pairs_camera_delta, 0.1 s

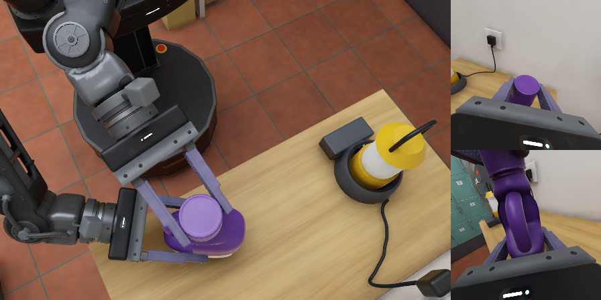R -41 140 608, 96 16 24, -6 93 -35, 73. L -30 91 468, 54 82 17, -78 57 -25, 57. Camera 687, 3 -37 -93

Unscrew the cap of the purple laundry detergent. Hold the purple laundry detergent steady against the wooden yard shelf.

R: position x=-1 y=+1 z=+0 rotation rx=+0.5 ry=+0.3 rz=+0.1 grip=-10 | L: position x=+0 y=-3 z=-4 rotation rx=-0.1 ry=+0.1 rz=-0.1 grip=-10
